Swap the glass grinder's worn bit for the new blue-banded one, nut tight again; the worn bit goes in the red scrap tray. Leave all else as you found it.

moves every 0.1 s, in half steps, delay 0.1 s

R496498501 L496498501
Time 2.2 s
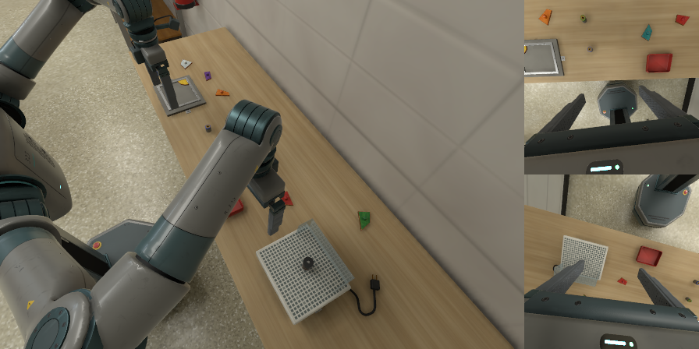C556 R497640319500600500442500582128e449590251 L423641420500600500558500418128e360587476

B501497498
B504489494
R498498498 B508478489
B512466483
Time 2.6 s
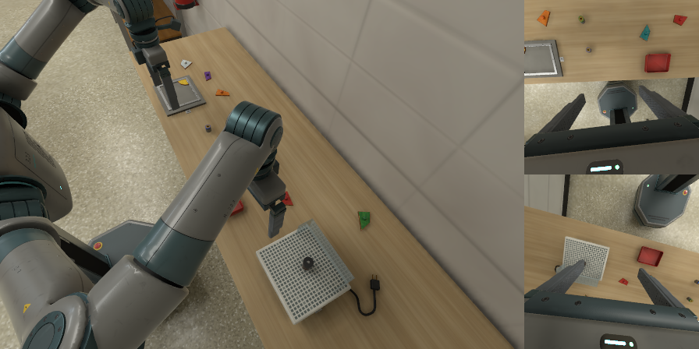C556 R498639316500600500443500582128e450590249 L425641418500600500557500418128e363587474

B516456478
B519448474
B520442471
B521438469
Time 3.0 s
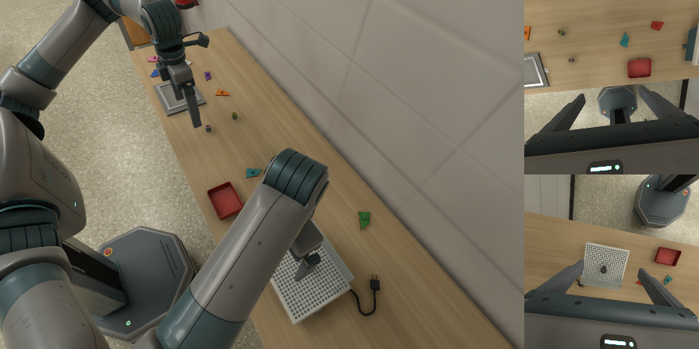C556 R514640292500600500449500586128e459591230 L448641398500600500551500414128e385587461

B522436468
B522437468
B520440469
B519445471
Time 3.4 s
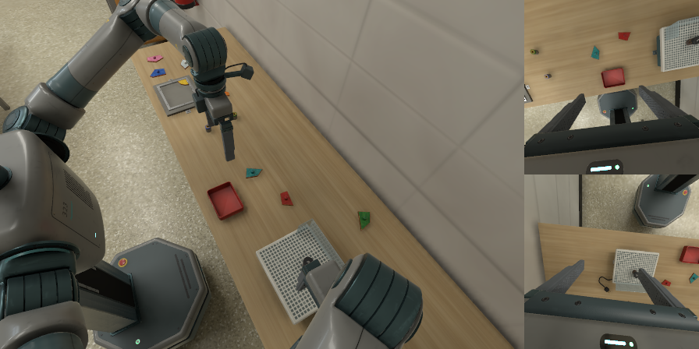C556 R531640256499600500457500590128e470591201 L475641368500600500543500410128e418587437

B517452475
B514460480
B510470485
L494498504 B507482490
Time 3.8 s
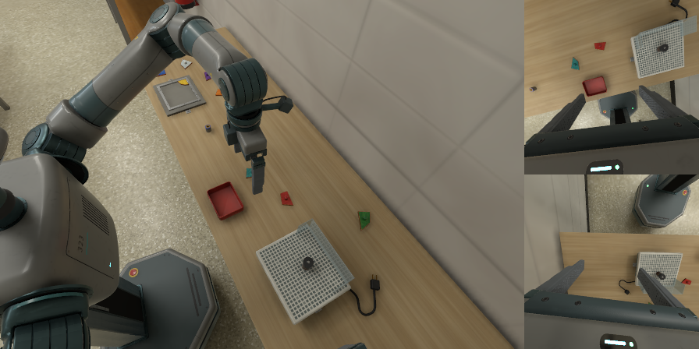C556 R541641230499600500463499593128e477590177 L493641346499600500537501407128e443587417

hold
hold
hold
R498498500
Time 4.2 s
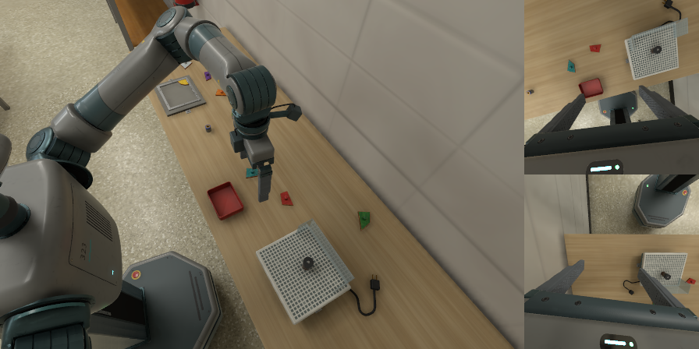C556 R541640226500600500464500593128e478590171 L495641343500600500536500407128e448587412

hold
hold
hold
hold
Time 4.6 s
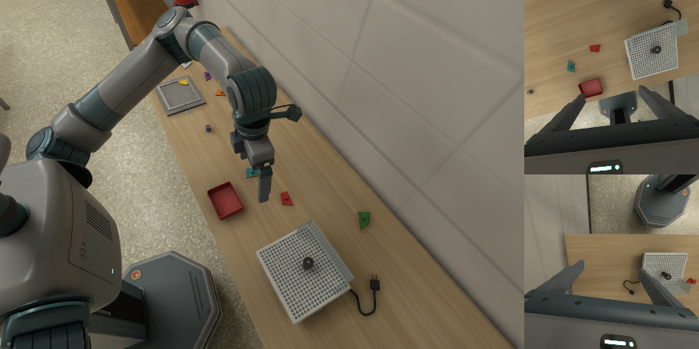C556 R542641225499600500465500594128e478591172 L496641342500600500535500406128e448587411

R495498506500502500494 L497500506
R494506523500512498500 L506506520
R494518545500524498490 L519514539
R493530579500540498500 L534524569
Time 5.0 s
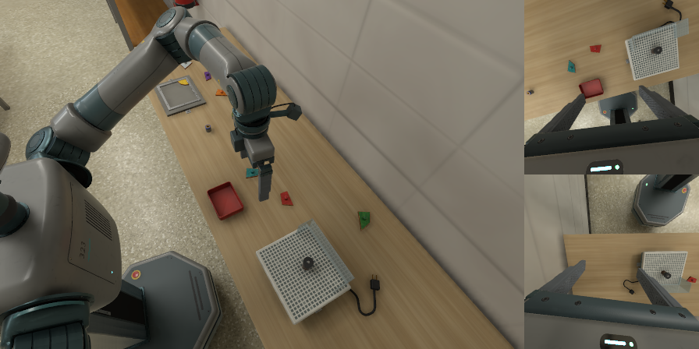C556 R542641227500600500468500595111e479590172 L496641344500600500536500407128e448587412

R491538607500552500489e544490550 L544532593
R488544625500562500500 L551536608
R487548630500566500488 L551536608
R485548628502566500500 L542530591500500498500
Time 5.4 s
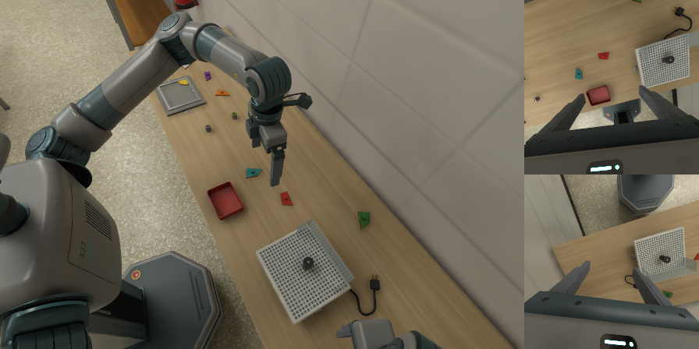C556 R540648245500600499498501600089e484588179 L504647359499600500536500407128e447593419

R484548626502566500489 L530522568
R485548628502566500500e553496586 L515512539
R485548630502566498489e558506591
R485550630502566498500e554504596 L501500506
